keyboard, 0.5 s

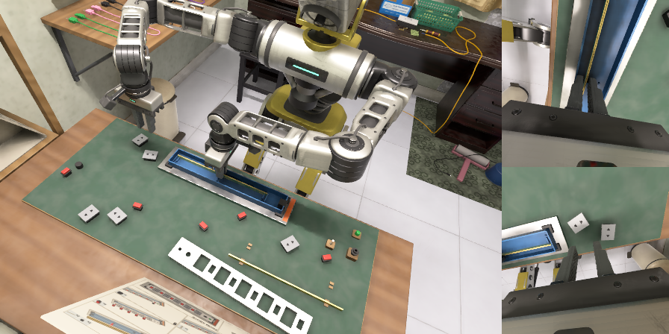R -231 606 607, 0 100 1, -91 0 41, 27. L -12 683 519, 0 100 0, -41 0 -91, 9. Base. Camera 728, 8 78 62, 99 -11 0

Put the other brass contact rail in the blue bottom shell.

L> d36 r25 s63
